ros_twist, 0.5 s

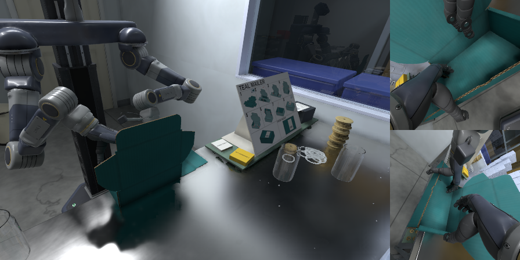R 484 -82 854, 29 -7 -96, 28 96 2, 76, tips 15 1 124, 21 92 126, 4 92 126, -13 93 121, -27 93 108. L 454 71 770, -12 1 -99, -99 5 13, 96, tips 15 14 120, 21 -110 121, 4 -114 119, -13 -108 121, -28 -106 101. Base. Camera 1018 -271 1275, -63 60 -49, 67 74 5

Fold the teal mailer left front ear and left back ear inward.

right_twist: {linear: {x: 0.003, y: 0.050, z: -0.143}, angular: {x: 0.04, y: 0.26, z: -0.13}}
right_gripper: {position: 0.076}
right_thumb: {thumb_x: 0.000, thumb_y: 0.000, thumb_z: 0.000}
right_index: {index_x: 0.000, index_y: 0.000, index_z: 0.000}
right_middle: {middle_x: 0.000, middle_y: 0.000, middle_z: 0.000}
right_ring: {ring_x: 0.000, ring_y: 0.000, ring_z: 0.000}
right_little: {little_x: 0.000, little_y: 0.000, little_z: 0.000}
left_twist: {linear: {x: 0.000, y: 0.000, z: 0.000}, angular: {x: 0.00, y: 0.00, z: 0.00}}
left_gripper: {position: 0.096}
left_thumb: {thumb_x: 0.000, thumb_y: 0.000, thumb_z: 0.000}
left_index: {index_x: 0.000, index_y: 0.000, index_z: 0.000}
left_middle: {middle_x: 0.000, middle_y: 0.000, middle_z: 0.000}
left_ring: {ring_x: 0.000, ring_y: 0.000, ring_z: 0.000}
left_little: {little_x: 0.000, little_y: 0.000, little_z: 0.000}
cmd_vel: {linear: {x: 0.000, y: 0.000}, angular: {z: 0.000}}
